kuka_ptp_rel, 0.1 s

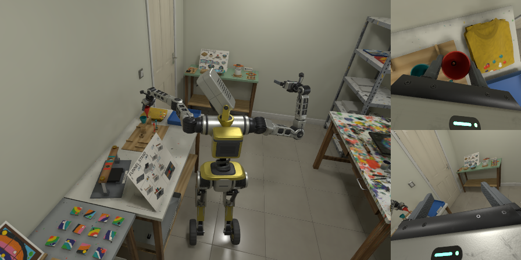R joints 20 69 53 110 -84 82 6, 361 -441 1326, 94 33 -9, 31 -94 -13, 110. L joints 89 14 84 36 97 66 -2, 595 593 972, 30 34 -89, 75 -67 0, 57. Torso joints 395. Base. Camera -1187 247 1929, 83 -4 -55, -3 -100 3

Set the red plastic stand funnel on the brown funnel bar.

L: PTP_REL {A1 2.14, A2 0.29, A3 -1.03, A4 -0.58, A5 -0.90, A6 1.83, A7 0.67}
L: GRIP(51.8)
